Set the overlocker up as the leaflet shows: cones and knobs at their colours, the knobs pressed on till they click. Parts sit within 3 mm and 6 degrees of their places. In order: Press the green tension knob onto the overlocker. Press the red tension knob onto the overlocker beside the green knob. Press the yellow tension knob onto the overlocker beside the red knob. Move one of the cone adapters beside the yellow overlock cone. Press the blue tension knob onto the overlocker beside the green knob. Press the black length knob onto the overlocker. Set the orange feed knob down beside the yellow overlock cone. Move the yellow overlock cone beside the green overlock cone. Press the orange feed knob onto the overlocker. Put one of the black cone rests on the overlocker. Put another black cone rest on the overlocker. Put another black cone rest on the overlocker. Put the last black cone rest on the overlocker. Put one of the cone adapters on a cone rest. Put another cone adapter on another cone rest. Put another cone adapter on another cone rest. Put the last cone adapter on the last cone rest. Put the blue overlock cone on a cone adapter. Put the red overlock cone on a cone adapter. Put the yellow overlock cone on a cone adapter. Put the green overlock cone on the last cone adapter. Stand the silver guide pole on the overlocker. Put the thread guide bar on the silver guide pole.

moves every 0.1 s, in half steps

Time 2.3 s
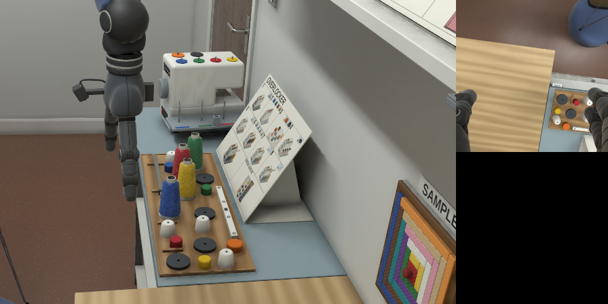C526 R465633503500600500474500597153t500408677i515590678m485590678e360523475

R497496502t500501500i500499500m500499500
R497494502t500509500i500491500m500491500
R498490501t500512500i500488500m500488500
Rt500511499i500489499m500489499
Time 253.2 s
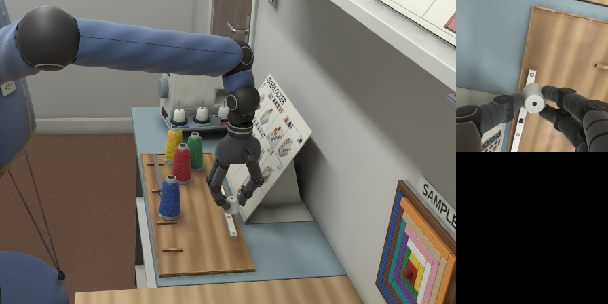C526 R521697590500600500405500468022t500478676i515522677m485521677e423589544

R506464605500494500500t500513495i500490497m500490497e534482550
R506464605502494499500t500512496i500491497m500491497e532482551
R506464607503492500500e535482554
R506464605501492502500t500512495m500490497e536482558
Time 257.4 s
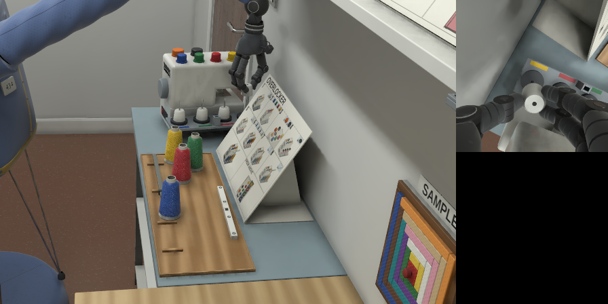C526 R533678737500600500423500437021t500478676i515522677m485521677e452578660

R498506501
R498508501
R498508501
R498508501
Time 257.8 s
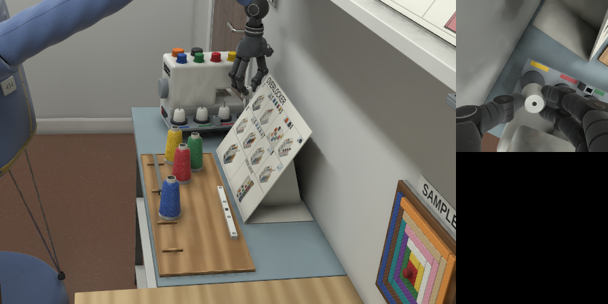C526 R533680738500600500423500437021t500478676i515522677m485521677e452579660

R498508501
hold
hold
hold
hold
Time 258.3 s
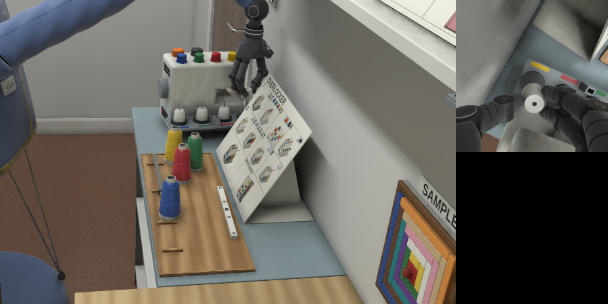C526 R533681738500600500423500437021t500478676i515522677m485521677e453580660

R498514501
R498530501
R498540501498500501500
R498540501e511522507
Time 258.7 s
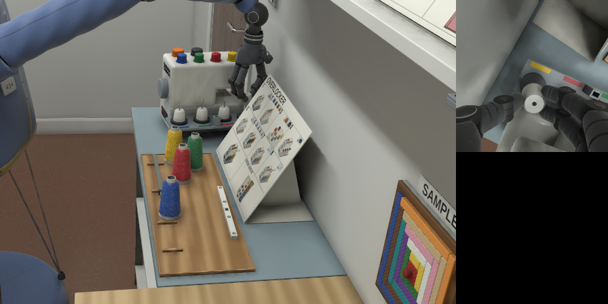C526 R533686738500600500423500437021t500478676i515522677m485521677e455583660

R497540500
R497534500
R497526500i500492497m500492497
R497518500t500512496i500491497m500491497
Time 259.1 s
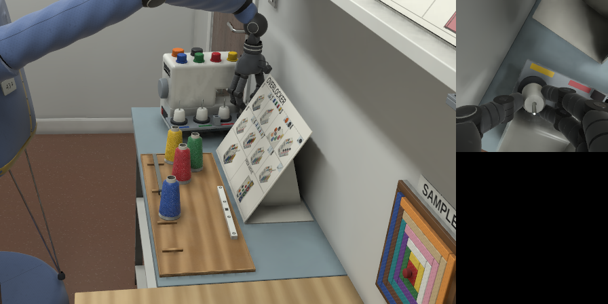C526 R533695738499600500423499437021t500478676i515522677m485521677e456586659

R497508500t500514495i500490497m500489497
Rt500516494i500488496m500488496
Rt500517493m500487495
Rt500512495i500492497m500492497
Rt500509497i500494498m500494498
Rt500503499i500498499m500498499
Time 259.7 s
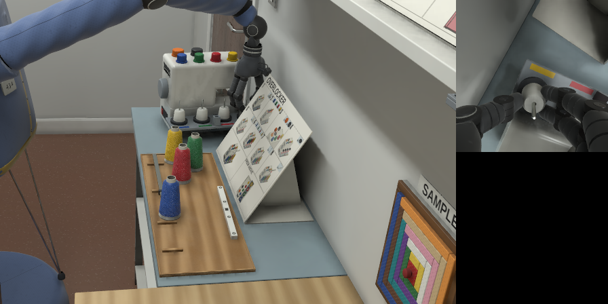C526 R533696738499600500423499437021t500477676i515521677m485521677e457586659

Rt500499500i500501500m500501500
Rt500498500i500502500m500502500
Rt500497500i500503500m500503500
Rt500497500i500504500m500504500
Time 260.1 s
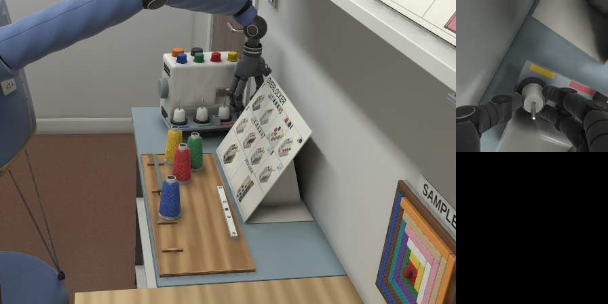C526 R533696737500600500423500437026t500475676i515523677m485523677e457586659

Rt500497500i500503500
Ri500503500m500504500
Rt500498500
Ri500502501m500502501
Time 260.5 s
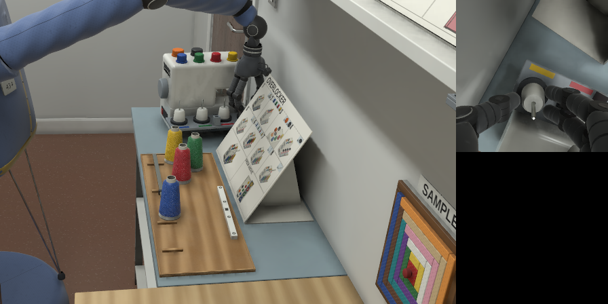C526 R533696737500600500423500437034t500471676i515527677m485528677e457586659

R498494501
R498480501t500499501
R497462500
R494438489t500499500
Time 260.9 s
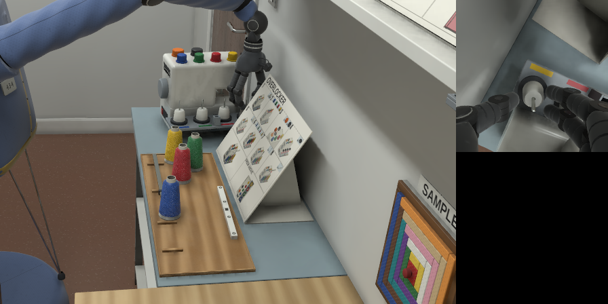C526 R534692737500600500423500437036t500470677i515529678m485528678e456584659

R489420476
R481416454
R472426433500502500500
R466446418
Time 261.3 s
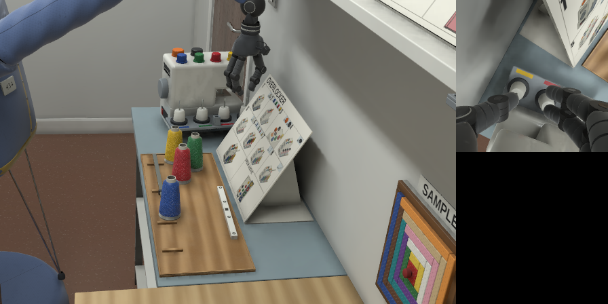C526 R529674726501600500422501437037t500470676i515529678m485528678e451573649

R463462407
R461480401
R459490400
R459502400498502501500e482486402
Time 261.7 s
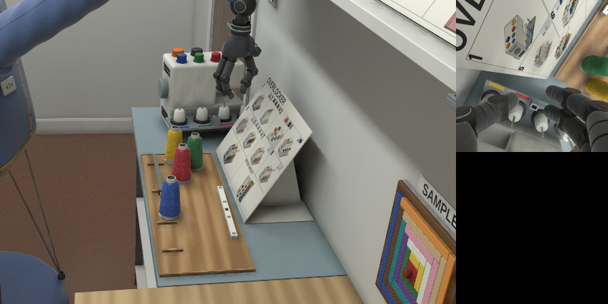C526 R521671704501600501422501437037t500470676i515529678m485528678e447566626

R461506401e479490405
R461508401e479496405
R459508400e479498405
R461508401e474500406
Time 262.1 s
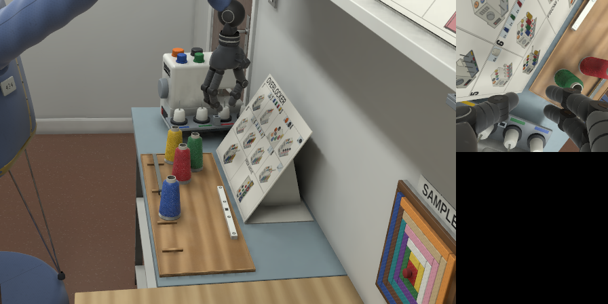C526 R512673682501600500421501438037t500470676i515529678m485528678e441564603

R459508403498502501500e471502408
R459508403e468506411
R461506401e464506412
R461508401e462506413
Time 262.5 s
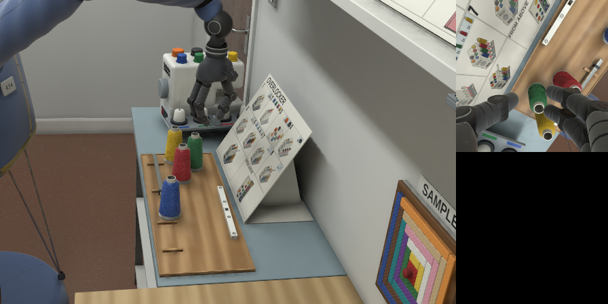C526 R503676661501600500421501439037t500470676i515529678m485528678e433564583

R461508401498502501500e459508415
R461508401e456512418
R461506401e453514417
R459508400498502501500e451514419
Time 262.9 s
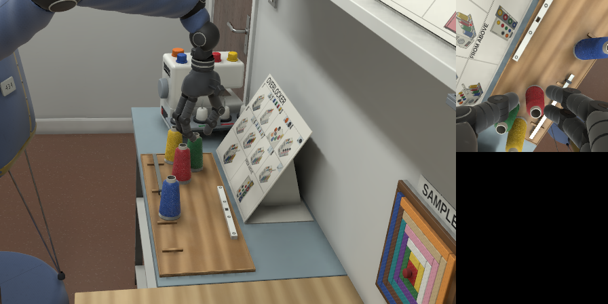C526 R496678641500600500420501439037t500470676i515529678m485528678e422566564

R459508400e448516421
R459510403e445520424
R460510404e445524426
R462512403e444526429
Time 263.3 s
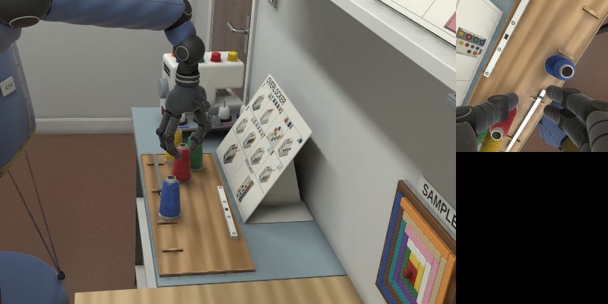C526 R486681617500600501420501440037t500470676i515529678m485528678e409570546

R464514409498502501500e448528434
R470516429e460526450
R479516453
R490508477
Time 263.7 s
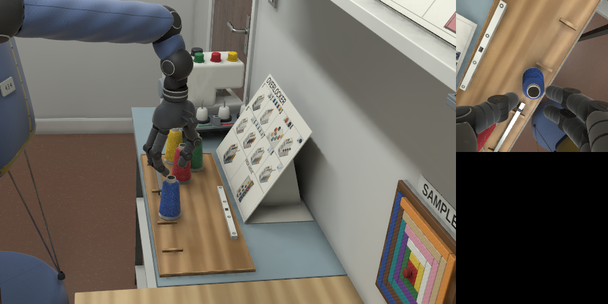C526 R481685604500600501420501441037t500470676i515529678m485528678e400575535

hold
hold
hold
hold
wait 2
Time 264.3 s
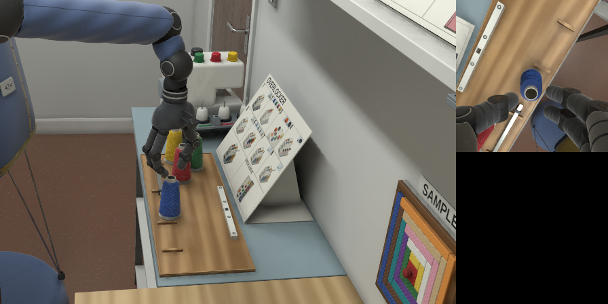C526 R481685603500600500420500441037t500470676i515529678m485528678e399575535

R498496504
hold
hold
hold
R498502501t500492500i500508500m500508500
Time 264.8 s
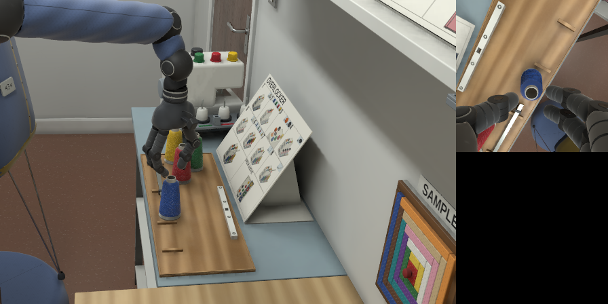C526 R481685603500600500420500441037t500469676i515529678m485528678e399575535

R498510501
R501520502t500494500
R501528502499500498500
R501536502
